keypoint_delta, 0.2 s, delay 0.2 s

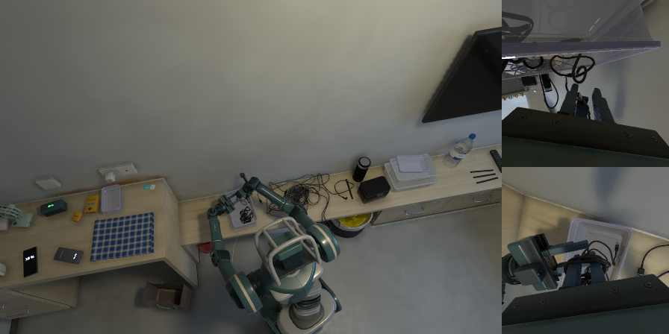R -195 1851 881, -46 88 9, 68 29 67, 16. L -209 1875 883, 68 29 67, -56 -38 73, 27. Base. Camera 1998, -6 86 50, 100 7 0

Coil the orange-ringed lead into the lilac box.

R500501500495498494506503505 L498499502515510481485489520 B500500500
